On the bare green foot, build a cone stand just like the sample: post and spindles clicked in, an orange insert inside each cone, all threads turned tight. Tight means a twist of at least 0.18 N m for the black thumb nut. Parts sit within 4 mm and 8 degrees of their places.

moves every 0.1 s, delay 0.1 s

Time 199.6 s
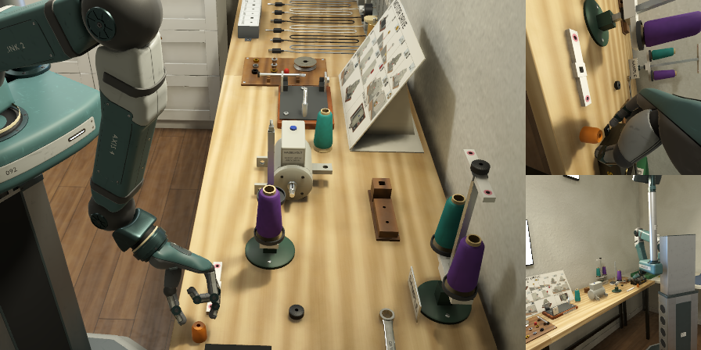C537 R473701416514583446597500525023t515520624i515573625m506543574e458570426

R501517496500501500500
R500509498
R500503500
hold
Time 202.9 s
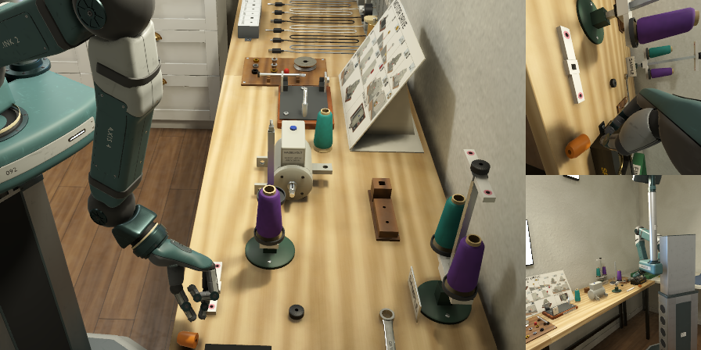C537 R474696415514583446597500524000t515540625i517553626m506544574e456564426

Rt500507498i501493498m500500499
Rt500505498i501495498m500500497
R502496506500498500500t500505499
R506489515500495500500m500500497
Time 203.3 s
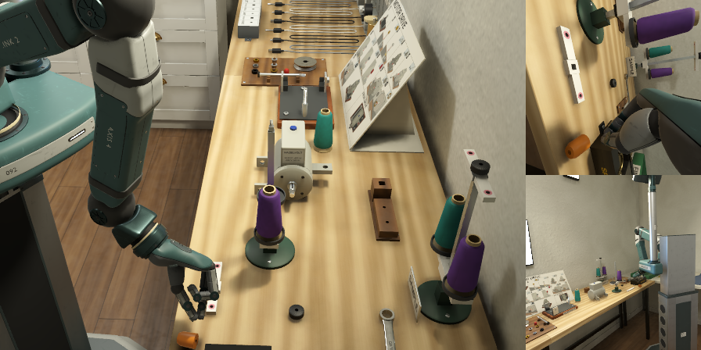C537 R474696415514583446597500524000t515540624i517551625m506544572e456563427

R505490514t500505500i500499500m500500498
R502496507500498500500t500505499i499501500m500499500
Rt500504499i499502500m500500502
Rt500505498i500499499m500500502
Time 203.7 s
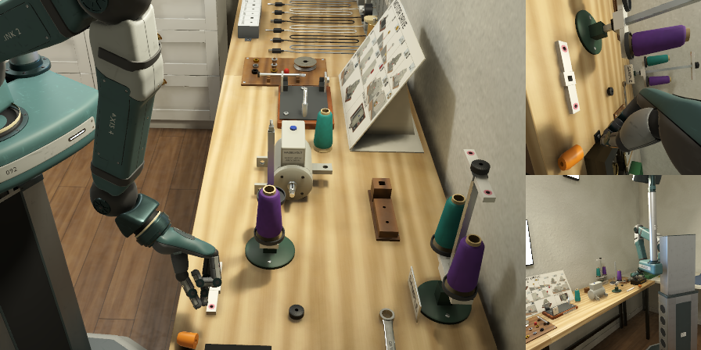C537 R475693419516583446596500529000t515540625i517551625m506543571e455560430

Rt500503499i501500500m500500502
Ri500501500
Rm500500501
Rm500500501
hold
